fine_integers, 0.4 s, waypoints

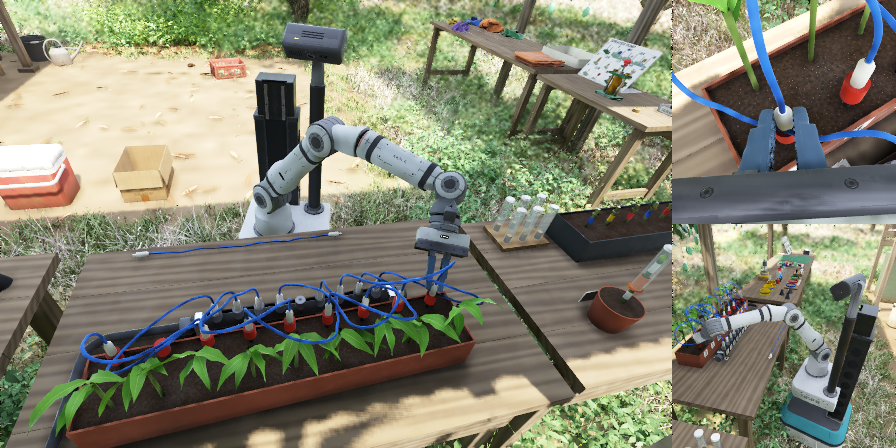R 607 455 146, 74 -15 -66, -20 -98 0, 14. Base. Camera 1111 208 726, -77 3 -64, -2 100 6
60667,45505,14628,27720,-2766,12569,1428,0,0,0

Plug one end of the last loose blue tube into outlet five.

60640,45486,14827,27669,-2760,12681,2767,-4,0,3
